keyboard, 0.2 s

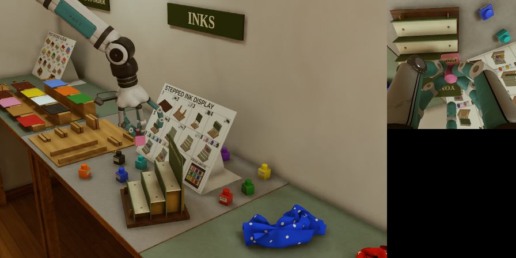R -169 516 1240, 16 99 7, 65 -15 74, 54, tips 0 -25 147, 15 -6 146, 10 12 148, -38 53 146, -16 -5 148. Base. Camera 1617, 0 38 92, 100 0 0

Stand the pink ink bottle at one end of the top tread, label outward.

> d34 f7 s3 e2 x15
